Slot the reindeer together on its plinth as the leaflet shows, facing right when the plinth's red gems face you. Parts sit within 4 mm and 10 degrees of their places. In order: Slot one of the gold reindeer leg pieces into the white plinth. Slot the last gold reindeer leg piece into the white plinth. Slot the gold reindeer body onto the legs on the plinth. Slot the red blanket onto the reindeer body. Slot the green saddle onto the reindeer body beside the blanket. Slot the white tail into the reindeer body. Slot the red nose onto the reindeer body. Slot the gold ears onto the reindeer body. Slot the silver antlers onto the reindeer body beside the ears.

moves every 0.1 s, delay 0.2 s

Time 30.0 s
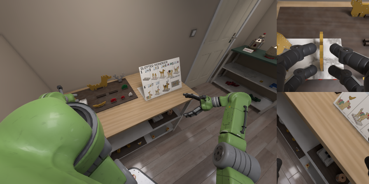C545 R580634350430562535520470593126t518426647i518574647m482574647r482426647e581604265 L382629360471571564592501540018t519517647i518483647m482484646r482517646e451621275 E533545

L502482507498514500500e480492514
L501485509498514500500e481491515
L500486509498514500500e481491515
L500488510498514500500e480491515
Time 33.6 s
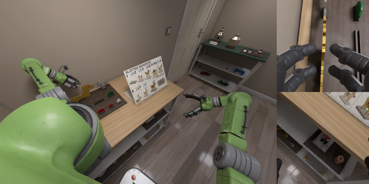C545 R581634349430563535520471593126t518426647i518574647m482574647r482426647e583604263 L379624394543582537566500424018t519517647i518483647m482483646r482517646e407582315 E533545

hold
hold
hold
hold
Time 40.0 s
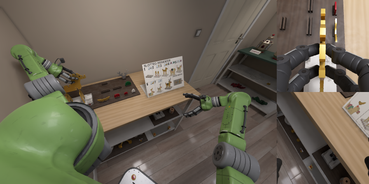C545 R580634351430562535520470593126t518426647i518574647m482574647r482426647e581605266 L385605387552582522539500408000t519507646i518491646m482491646r482507646e406567321 E532545

hold
hold
hold
hold
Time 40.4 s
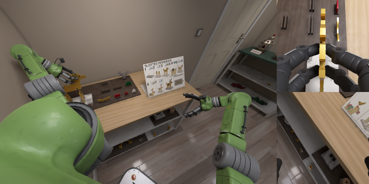C545 R581634350430562535520471593126t518426647i518574647m482574647r482426647e582605264 L386606386553582522539500408000t519507646i518491646m482491646r482507646e408566318 E533545

hold
hold
hold
L501500498
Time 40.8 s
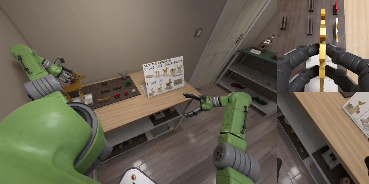C545 R581634350430562535520471593126t518426647i518574647m482574647r482426647e582605264 L386606386552582522539500408000t519507646i518491646m482491646r482507646e407566319 E533545

L502501497
Re500498501 L502502498e500509502
L501503499
L501504499
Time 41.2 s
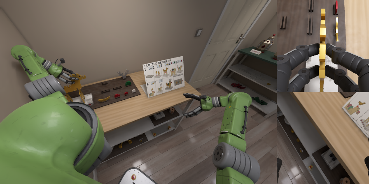C545 R581634350430562535520470593126t518426647i518574647m482574647r482426647e582605264 L386607386553582522539500408000t519507646i518491646m482491646r482507646e407567319 E533545

L501504499
L501504498
L502504498
L502503498
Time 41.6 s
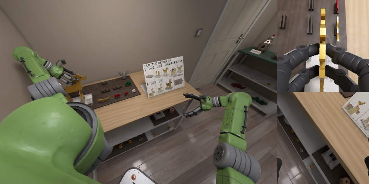C545 R581634350430562535520471593126t518426647i518574647m482574647r482426647e582604264 L386609387553582522539500408000t519507646i518491646m482491646r482507646e407570319 E533545

L501503498
L501504498
L500504498
L500504498
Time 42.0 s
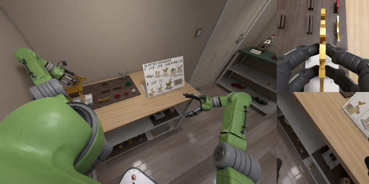C545 R581634350430562535520471593126t518426647i518574647m482574647r482426647e582604264 L386611387553582522539500408000t519507646i518491646m482491646r482507646e407572319 E533545

L501504498
L501504498
L501503498
L501504498
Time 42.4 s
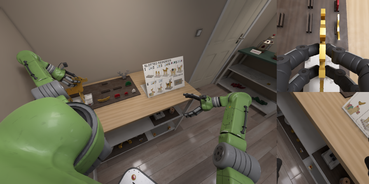C545 R581634350430562535520471593126t518426647i518574647m482574647r482426647e582604264 L386614387553582522539500408000t519507646i518491646m482491646r482507646e408574319 E533545

L501504498
L500504498
L500504498
L501504498
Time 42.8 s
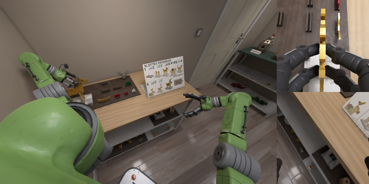C545 R581634350430562535520471593126t518426647i518574647m482574647r482426647e582604264 L386616387553582522539500408000t519507646i518491646m482491646r482507646e408576319 E533545

L501504498
L501503498
L501504498
L500504498
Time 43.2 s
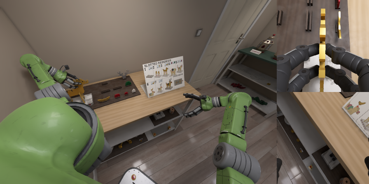C545 R581634350430562535520471593126t518426647i518574647m482574647r482426647e582604264 L386618387553582522539500408000t519507646i518491646m482491646r482507646e408578319 E533545

L500504498
L500503498
L501504498
L501504498
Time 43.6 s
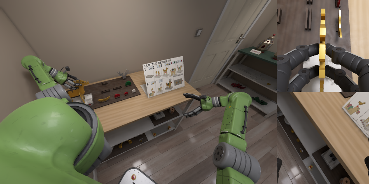C545 R581634350430562535520471593126t518426647i518574647m482574647r482426647e582604264 L386621387553582522539500408000t519507646i518491646m482491646r482507646e408579319 E533545

L501504498
L501504498
L501504498
L501503498
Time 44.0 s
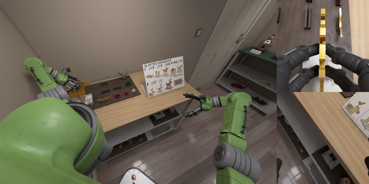C545 R581634350430562535520471593126t518426647i518574647m482574647r482426647e582604264 L386623387553582522539500408000t519507646i518491646m482491646r482507646e408581319 E533545

hold
L500501498
hold
Lt500481490i500529483m500528483r500473484
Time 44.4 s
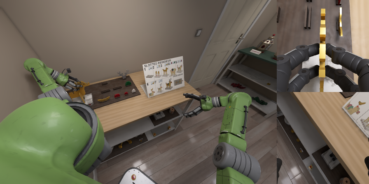C545 R580634350430562535520470593126t518426647i518574647m482574647r482426647e582604265 L386624387552582522539500408000t519507646i518491646m482491646r482507646e408582319 E533545

Lt500491495i500515493m500514493r500486493
L501500498t500501500i500501500m500500501r500499500
L501499498i500499500m500499500r500501500
Lt500501500i500498500m500498500r500501500
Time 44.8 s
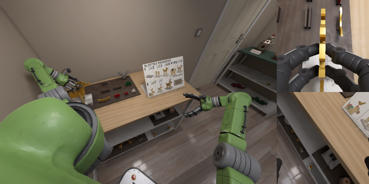C545 R580634350430562535520470593126t518426647i518574647m482574647r482426647e582604265 L386624387552582522539500408001t519508646i518491646m482491646r482508646e407582319 E533545

L501495498t500501499i500498499m500498499r500501499
L501488498t500503500i500497500m500497500r500503500
L501479498t500507500i500494500m500494500r500507500
L501471498
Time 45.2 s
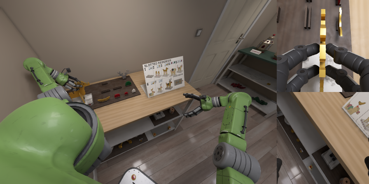C545 R581634350430562535520471593126t518426647i518574647m482574647r482426647e582604264 L386623387552582522539500408006t519510646i518488646m482488646r482510646e408582319 E533545

L501466498i500497500m500497500
L501464498e499475502
Re500500501 L502467501501501500500e499476504
Re500501501 L505472507e499478507
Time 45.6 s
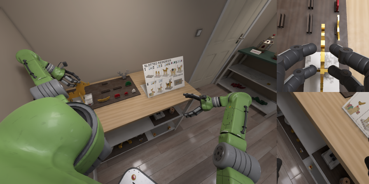C545 R581634350430562535520470593126t518426647i518574647m482574647r482426647e582604264 L386611387552582522539500408017t519516646i518483646m482483646r482516646e408572319 E533545

L512479514500501499500e501488512
L520484520501502498500
L528492522501502497500
L536501521501502497500
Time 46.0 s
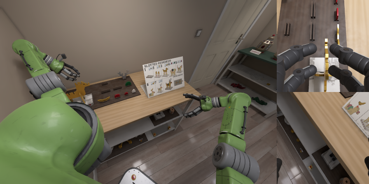C545 R581635350430562535520470593126t518426647i518574647m482574647r482426647e582605265 L390601392554582522537500407017t519516646i518483646m482483646r482517646e408564322 E533545

L541512515502501496500
Re500499501 L544520509502501496500e522537502
Re500498501 L544527503502501496500e523542497
Re500497501 L542530499502500496500e523541493
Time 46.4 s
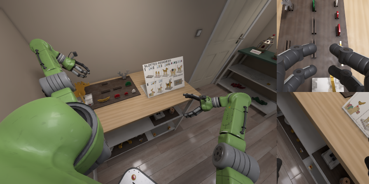C545 R581635350430562535520471593126t518426647i518574647m482574647r482426647e582605264 L406603400558578522535500406017t519516646i518483646m482483646r482517646e414568326 E533545

L540533496501500496500
L538536493501499497500
L536538492501499497500
L534540492501499496500
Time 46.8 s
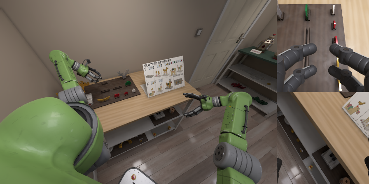C545 R580634350430562535520470593126t518426647i518574647m482574647r482426647e582603264 L424616400562575523535500406017t519516646i518483646m482483646r482517646e424584323 E533545

L532542493501499497500
L530543494501498497500
L526540495
L522535496500499498500
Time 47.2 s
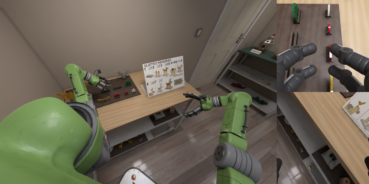C545 R580634350430562535520471593126t518426647i518574647m482574647r482426647e581603264 L438633398564572526537501407017t519516646i518483646m482483646r482517646e433602316 E533545

L517527497
L511518498
L506509498
Le502508499
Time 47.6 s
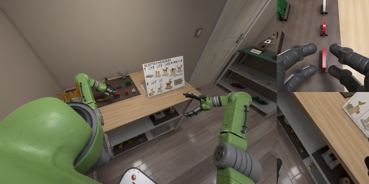C545 R580634350430562535520471593126t518426647i518574647m482574647r482426647e581603264 L446648397565571527539499408017t519516646i518483646m482483646r482517646e439614311 E533545

hold
hold
hold
hold
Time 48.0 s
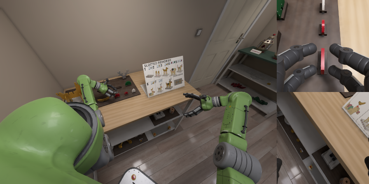C545 R580634350430562535520471593126t518426647i518574647m482574647r482426647e581604264 L447649397565571527539500408017t519516646i518483646m482483646r482517646e440616311 E533545

L501502499
L503506500
L504508500501499500500
L503508500
L502507499
L502505499
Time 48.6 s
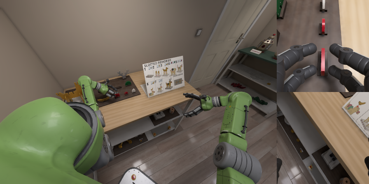C545 R580634350430562535520471593126t518426647i518574647m482574647r482426647e581604264 L448652397565571527539500408017t519516646i518483646m482483646r482517646e440617310 E533545

hold
L501500499
hold
hold
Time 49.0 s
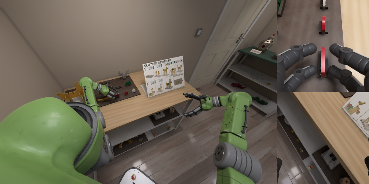C545 R580634350430562535520471593126t518426647i518574647m482574647r482426647e581604264 L449654397565571528539500408017t519516646i518483646m482483646r482517646e441618310 E533545

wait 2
Lt500496500i500504500m500504500r500496500
hold
Lt500496500i500504500r500496500
Lt500496500i500504500m500504500r500496500
Lt500496500i500504500r500496500
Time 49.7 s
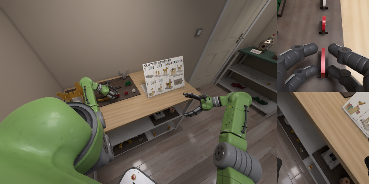C545 R580634350430562535520471593126t518426647i518574647m482574647r482426647e581604264 L449654397565571528539500408012t519514646i518486646m482486646r482514646e441618310 E533545

Lt500496500i500504500m500504500r500496500
Lt500496500i500504500m500504500r500496500
Lt500496500i500504500m500504500r500498500
Lt500496500i500504500m500499500r500501500
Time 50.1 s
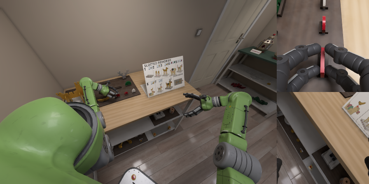C545 R580634350430562535520471593126t518426647i518574647m482574647r482426647e581604264 L449654397565571528539500408003t519509646i518490646m482489646r482510646e441618310 E533545

Lt500499500i500502499m500503499r500496499
Lt500495497i500509495m500511495r500488495
L500498499t500498499i500504498m500506498r500493498
L500493499t500498499
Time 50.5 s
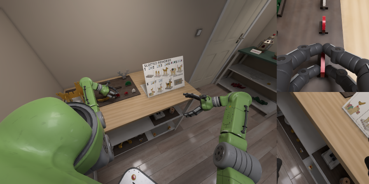C545 R580634350430562535520471593126t518426647i518574647m482574647r482426647e581604264 L449654397565571528539500408000t519506647i518492647m482490647r482510647e441618310 E533545

L500487498i500503499r500495498
L499481496500498500500
L495475494500494500500
L490470490500489500500
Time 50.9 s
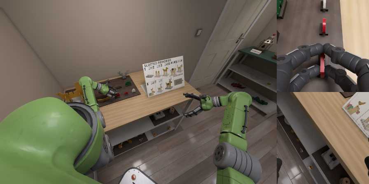C545 R580634350430562535520471593126t518426647i518574647m482574647r482426647e581604264 L449652397565571528539500408000t519506646i518493646m482491647r482509647e441617310 E533545

L485470486500485500500
Re501498501 L481473483500482500500e503505479
L478476483500481500500e503506479
L477478482500481500500e503504480
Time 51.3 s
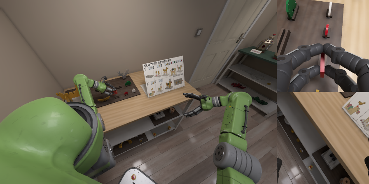C545 R580634350430562535520471593126t518426647i518574647m482574647r482426647e581603264 L445641394560571538553500415000t519506646i518493646m482491647r482509647e441616304 E533545

L475479482500481500500
L474479482500481500500
L472480482500482500500
L471481482500482500500
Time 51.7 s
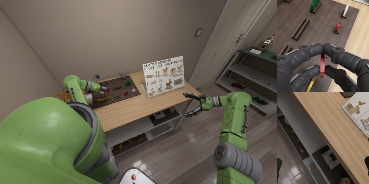C545 R580634350430562535520471593126t518426647i518574647m482574647r482426647e581603264 L434631388546571553575501434000t519506646i518493646m482491647r482509647e443619295 E533545

L470482482500481500500
L469483483500481500500
L468483484500481500500
L467484485500481500500
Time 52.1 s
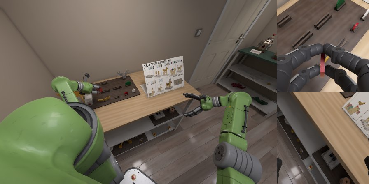C545 R580634350430562535520471593126t518426647i518574647m482574647r482426647e581603265 L421623381530571564590500457000t519506646i518493646m482491647r482509647e443618288 E533545

L466486486500481500500
L465488487500481501500
L464489489500481501500
L464490492500480500500
